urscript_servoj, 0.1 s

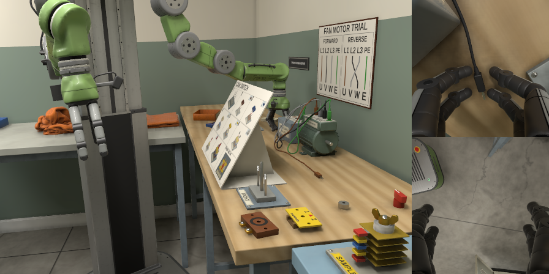R joints 10 -3 71 43 132 137 131, 554 -259 195, 8 6 -100, 98 -20 7, 126, tips 18 -74 147, 18 74 147, -18 74 147, -18 -74 147. L joints 83 17 37 30 32 -102 -27, 142 701 15, 0 0 -100, -91 -42 0, 22, tips 18 19 146, 18 -19 147, -18 -20 147, -18 18 147. Torso joints 825. Base. Camera 1288 -440 381, -82 52 -24, 55 84 -4
servoj([0.1674, -0.0482, 1.2469, 0.7515, 2.3076, 2.3970, 2.2859]) # right
rq_move(0) # right
set_thumb([0.018, -0.074, 0.147]) # right
set_index([0.018, 0.074, 0.147]) # right
set_middle([-0.018, 0.074, 0.147]) # right
set_ring([-0.018, -0.074, 0.147]) # right
servoj([1.4548, 0.2999, 0.6454, 0.5320, 0.5618, -1.7851, -0.4682]) # left
rq_move(210) # left
set_thumb([0.018, 0.019, 0.146]) # left
set_index([0.018, -0.019, 0.147]) # left
set_middle([-0.018, -0.020, 0.147]) # left
set_ring([-0.018, 0.018, 0.147]) # left
set_torso([0.825])
set_base([0.000, 0.000, 0.0000])

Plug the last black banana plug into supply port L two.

servoj([0.1679, -0.0472, 1.2463, 0.7509, 2.3077, 2.3968, 2.2857]) # right
servoj([1.4391, 0.2612, 0.6893, 0.5280, 0.5592, -1.7840, -0.2694]) # left
rq_move(209) # left
set_index([0.018, -0.020, 0.147]) # left
set_ring([-0.018, 0.019, 0.147]) # left
set_base([0.000, 0.000, 0.0004])
